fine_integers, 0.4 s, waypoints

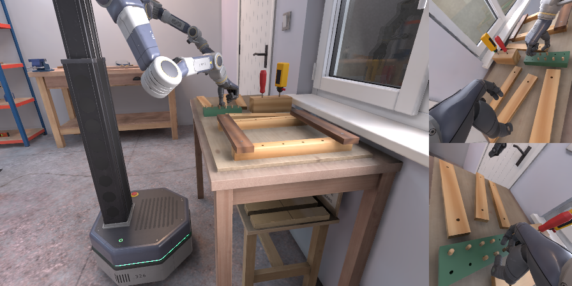R 461 -3 818, 4 5 -100, 70 71 6, 13, tips 18 27 106, 18 66 107, 6 43 75, -10 40 66, -21 39 60. L 439 284 937, 0 0 -100, -82 57 0, 60, tips 15 -9 125, 23 -84 126, 6 -84 125, -10 -40 66, -22 -39 59. Base. Camera 252 -1034 1065, 13 91 -39, 99 -15 -2
46087,-291,81794,11916,28814,909,1264,1773,2702,10597,1753,6617,10732,616,4314,7453,-992,4024,6580,-2085,3918,5950,43855,28449,93743,14495,-27859,-37,6050,1520,-892,12459,2324,-8445,12583,638,-8439,12540,-981,-4042,6626,-2165,-3946,5914,0,0,0

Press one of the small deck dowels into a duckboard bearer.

46114,-385,80301,12043,28756,922,564,1773,3202,10597,1803,6046,10740,614,4320,7469,-1003,4032,6630,-2123,3920,6012,43867,28457,93732,14478,-27889,-83,6092,1525,-901,12460,2322,-8464,12583,635,-8457,12543,-981,-4045,6639,-2150,-3946,5917,-63,11,0
